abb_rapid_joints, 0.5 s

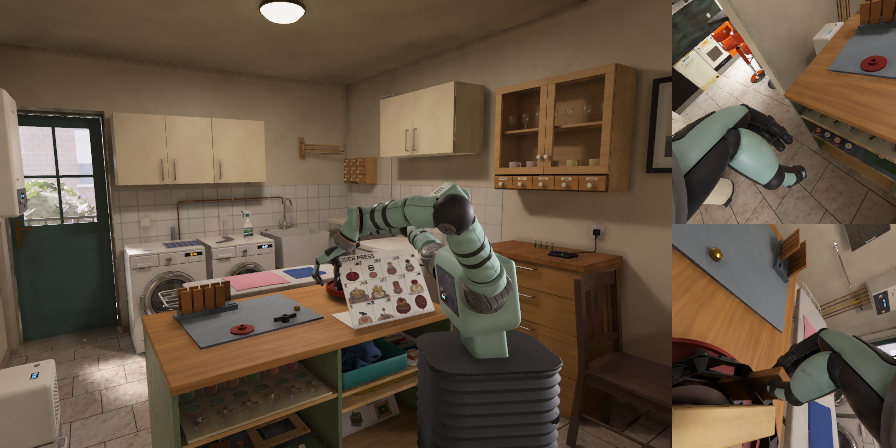R joints 73 108 -83 63 144 -53 -33, 446 -714 1027, 2 -23 -97, 100 9 0, 7, tips 13 29 104, 18 49 105, 3 49 105. L joints 150 67 -120 109 126 -64 94, 498 122 1169, -7 -27 -96, -98 -15 12, 30, tips 12 -18 104, 18 -60 105, 3 -61 105. Torso joints 222. Base. Camera 522 1265 1474, -4 -99 -12, -100 4 -1
T_ROB_R: MoveAbsJ [73.2,108.4,-82.7,62.6,144.1,-53.5,-33.0], vmax, fine, tool0;
T_ROB_R: g_MoveTo 7.4;
T_ROB_R: Set_thumb [13.1,28.8,104.1];
T_ROB_R: Set_index [18.3,48.6,105.2];
T_ROB_R: Set_middle [3.5,48.9,105.2];
T_ROB_L: MoveAbsJ [150.4,67.3,-119.6,108.8,126.0,-64.3,94.5], vmax, fine, tool0;
T_ROB_L: g_MoveTo 29.7;
T_ROB_L: Set_thumb [12.2,-18.3,104.1];
T_ROB_L: Set_index [17.8,-60.3,105.3];
T_ROB_L: Set_middle [3.3,-60.9,105.1];
Set_torso [222.1];
Set_base [0.0,0.0,0.0];

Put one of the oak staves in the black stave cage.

T_ROB_R: MoveAbsJ [71.7,108.1,-83.5,63.1,145.2,-51.0,-34.8], vmax, fine, tool0;
T_ROB_R: g_MoveTo 0.0;
T_ROB_R: Set_thumb [13.0,29.7,103.6];
T_ROB_R: Set_index [18.3,48.1,104.7];
T_ROB_R: Set_middle [3.4,48.9,104.6];
T_ROB_L: g_MoveTo 29.8;
T_ROB_L: Set_thumb [12.3,-18.9,104.1];
T_ROB_L: Set_index [17.8,-59.9,105.3];
Set_base [-0.1,-0.1,0.0];
